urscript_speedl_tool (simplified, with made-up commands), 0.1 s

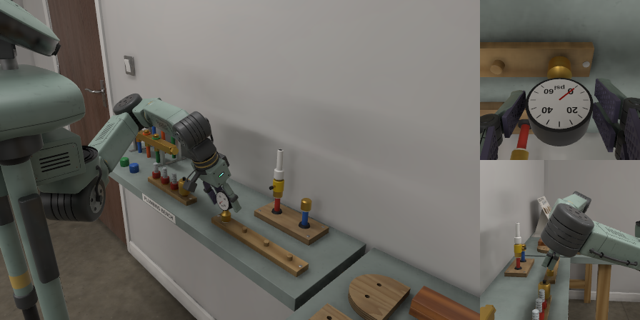R -33 465 852, 31 91 29, -67 0 74, 70. Camera 542, 0 37 93, 100 -1 0

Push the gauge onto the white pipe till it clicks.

speedl(in_tool([0.000, 0.000, 0.000, 0.00, 0.00, 0.00]), a=5)
rq_move(192)
